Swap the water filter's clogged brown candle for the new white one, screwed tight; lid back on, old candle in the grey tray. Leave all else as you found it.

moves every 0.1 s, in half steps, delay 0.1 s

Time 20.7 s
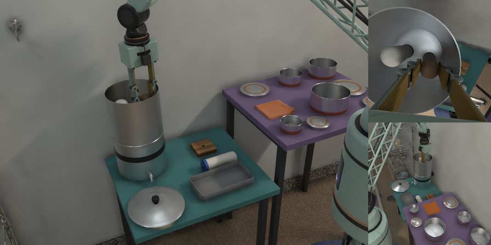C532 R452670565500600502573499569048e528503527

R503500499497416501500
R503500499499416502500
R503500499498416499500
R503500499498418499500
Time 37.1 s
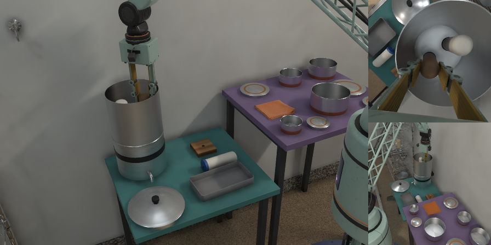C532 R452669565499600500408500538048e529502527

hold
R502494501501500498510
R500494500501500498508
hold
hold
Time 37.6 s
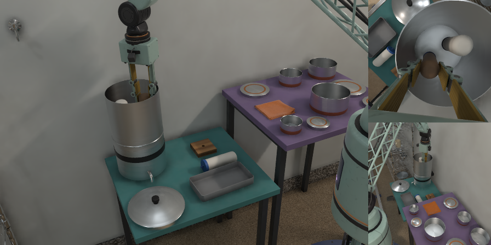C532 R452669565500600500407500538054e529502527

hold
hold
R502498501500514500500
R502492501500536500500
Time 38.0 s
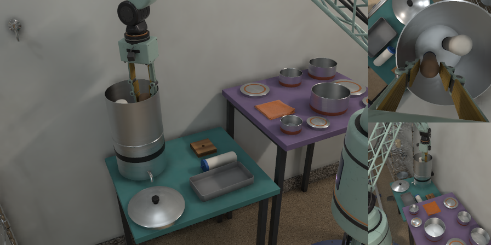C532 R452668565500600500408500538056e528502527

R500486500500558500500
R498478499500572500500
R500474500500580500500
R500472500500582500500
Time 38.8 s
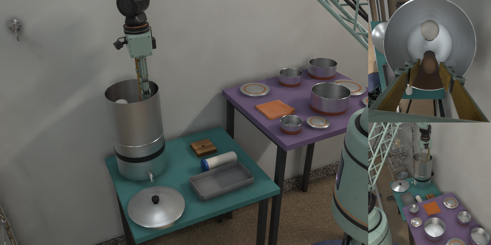C532 R452660565500600500488500599056e532498525

R500492500500582500500
R500496500500582500500
R500498500500584500500
R499500502500584500500
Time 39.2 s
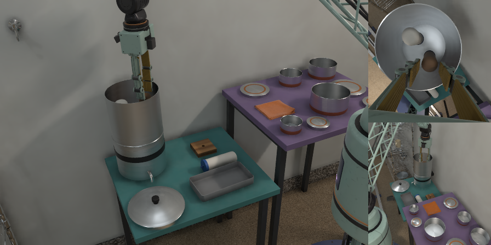C532 R452658565500600500547500588056e533497525

R500500500500582500500
R500500500500582500500
R503500499500582500500
R503500499500584500500
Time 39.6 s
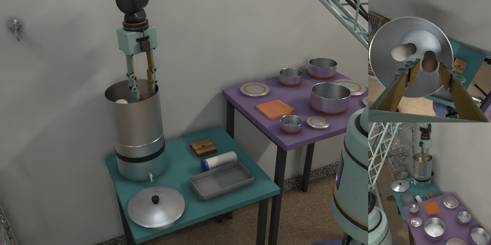C532 R452658565500600500589500546056e532497525

R503502499500584500500
R502502501500582500500
R503502499500582500500
R500502500499584502500
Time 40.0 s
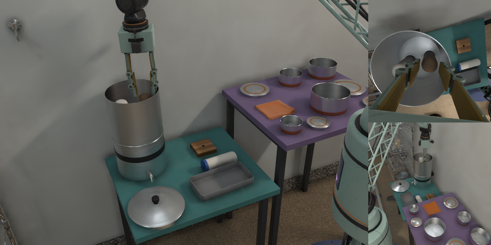C532 R452658565500600500599500487056e532497525

R500508500499584502500
R500514500500582500500
R500518500500582500500
R498526499500582500500
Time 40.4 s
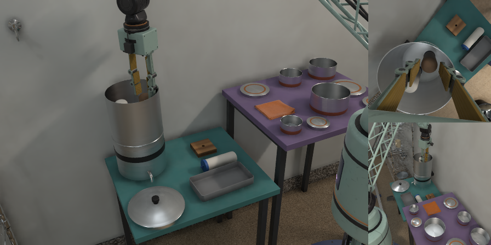C532 R452660565500600500574500432056e532498526

R500532500500582500500
R500534500500580500500
R500530500500570500500
R500524500502552501460
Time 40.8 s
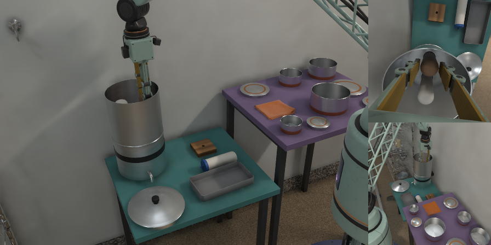C532 R452667565501600500523500403056e529502527

R500514500502526501460
R500504500500508500460
R500498500499500502460
R500500500500498500490
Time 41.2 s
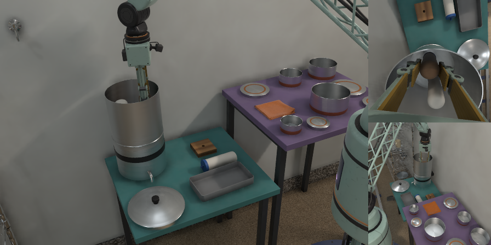C532 R452669565501600500506500400048e528503527

R500500500500498500490
R500500500500500500490
hold
hold
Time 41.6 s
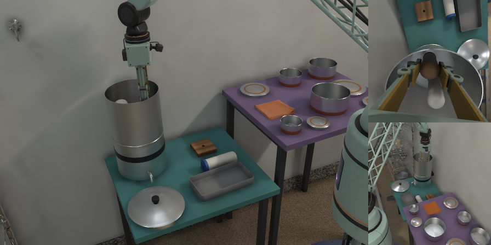C532 R452669565500600500506500400048e528503527

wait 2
R500500500500476500500
R500500500500450500500
R500500500500432500500
R500500500500422500500
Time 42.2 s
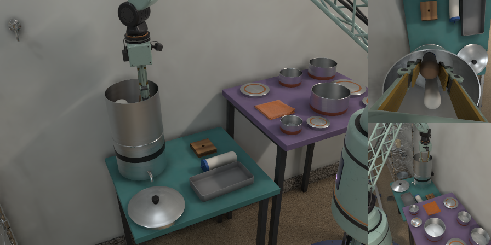C532 R452669565500600500529500404048e528503527

R500500500500418500500
R500500500500416500500
R500500500500416500500
R500500500500416500500
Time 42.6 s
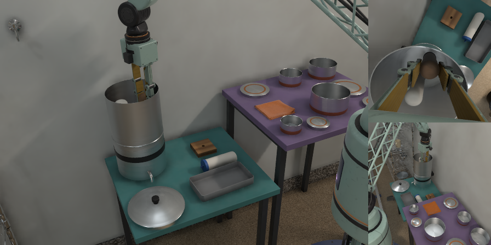C532 R452669565500600500578500438048e528503527

R501500498500418500500
R501500498500418500500
R501500498500418500500
R501500498500416500500
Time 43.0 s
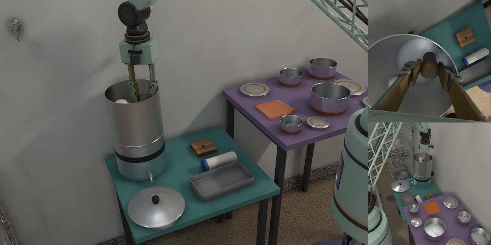C532 R452669565500600500600500493048e528503527

R501500498500416500500
R503500499496414501500
R502500501494414500500
R502500501496414501500
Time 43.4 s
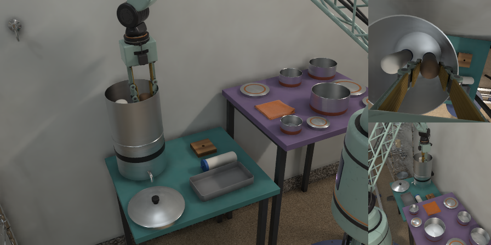C532 R452669565501600502586498551048e528502526

R502500501496414501500
R502500501497416501500
R502500501497416501500
R502500501498416499500
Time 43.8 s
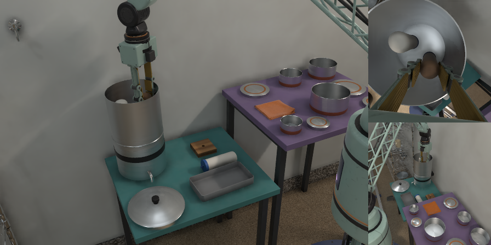C532 R452669565500600501540499592048e528502527

R502500501498416499500
R502500501498418499500
R502500501498416499500
R502500501498416499500
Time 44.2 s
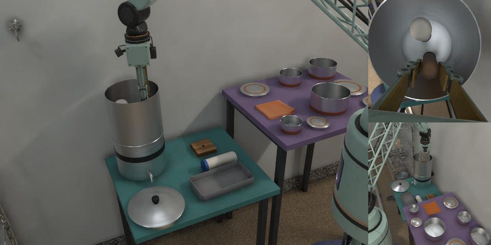C532 R452669565500600500480500598048e528502527

R502500501498416499500
R502500501498418499500
R502500501500418500500
R502500501501416498500
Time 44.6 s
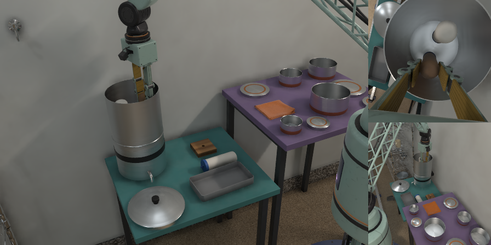C532 R452669565499600500433500574048e529502527

R500500500501416498500
R500500500501418498500
R502498501500418500500
R502498501500416500500
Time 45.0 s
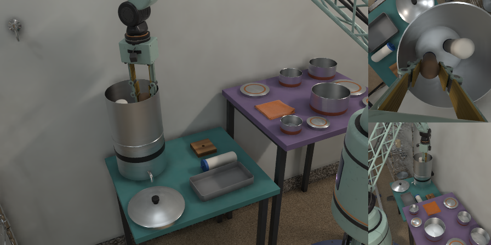C532 R452669565500600500401500515048e529502527

R502498501501416498500
R500496500498414499500
R500494500494412500500
R502494501496418501500
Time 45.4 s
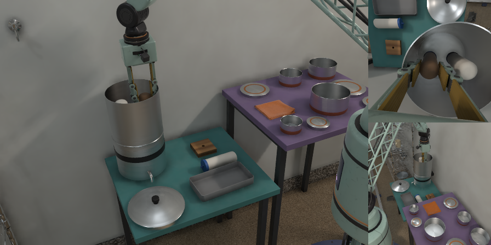C532 R452669565501600501410501456048e528503526

R502492501497428501500
R501494503497450501500
R500498500498476499500
hold
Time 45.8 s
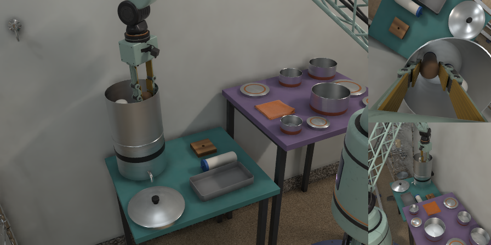C532 R452668565500600500438500421048e529502527

R498500499500500500500
hold
R500494500
R500484500
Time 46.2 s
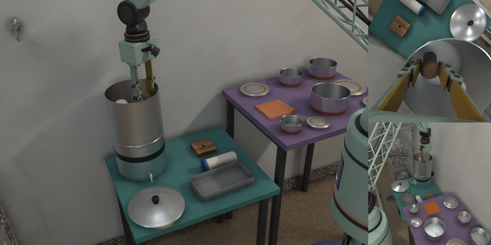C532 R452668565500600500439500421048e529502527

R500464500
R500438500500504500500
R500410500500514500500
R500388500500532500500
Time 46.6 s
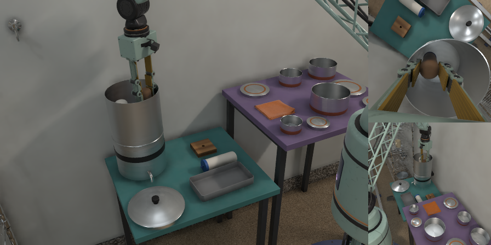C532 R452659565500600500437500422048e534496524

R500380500498548499500
R500374500498560499500
R500374500499564497500
R505376498499566497500
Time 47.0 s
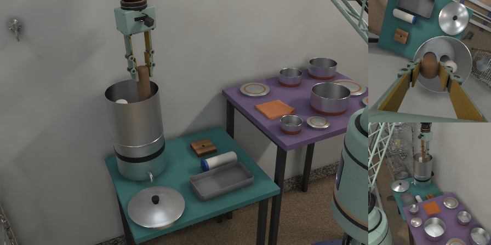C532 R452637565499600500417499444048e541488521

R513392487501566496500
R530416474506562494500
R549448455514556490500
R570484437520550484500
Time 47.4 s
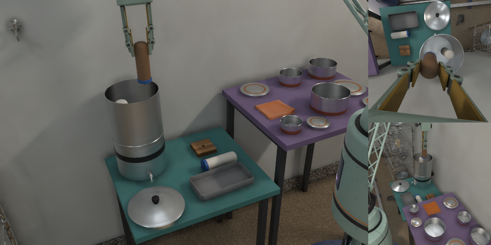C532 R457613562502600503400502493048e552476512

R584516427525544481500
R588546427525540481500
R587568432522538480500
R579588442515536480500
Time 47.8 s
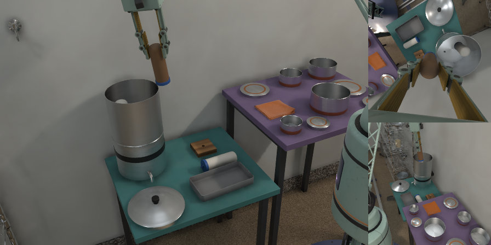C532 R474618548514597518404509526048e554471499

R571604454512536479500
R563614464512534479500
R559620469511532480500
R557620471513532481500
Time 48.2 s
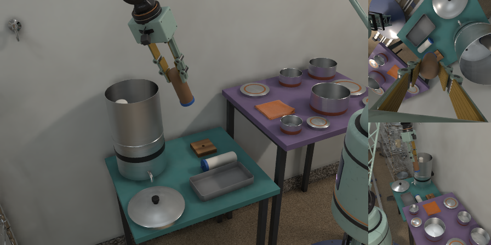C532 R488640539532592522415518550048e540481498

R556618473517532482500
R554618472518530483500
R553618474520528486500
R553618474522528486500
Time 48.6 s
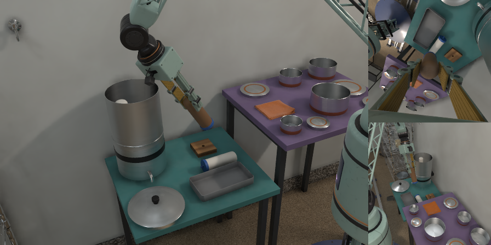C532 R499665533549584524432520570048e521499498

R553616474524526487500
R553618474526524486500
R553614474527522488500
R551610475529518489500
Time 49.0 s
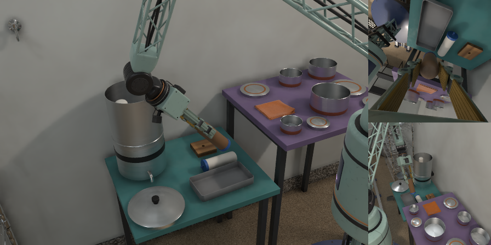C532 R511690528563573528449512585048e503523495

R543590479524514491500
R528560486516510495500
R515530494508506501500
R505510498501502503500
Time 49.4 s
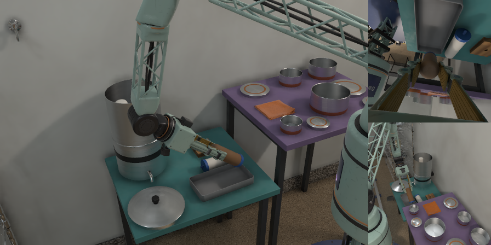C532 R518707524570564533457500590048e493540492

hold
hold
hold
R500508500
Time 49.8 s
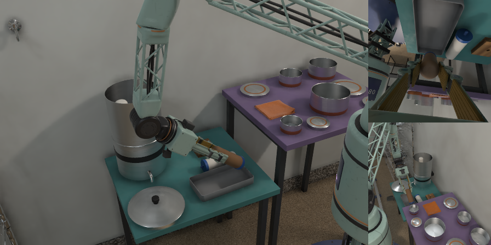C532 R519707524569565532458500591048e493539492

R500522500501500498500
R498542499
R497556497
R493556496
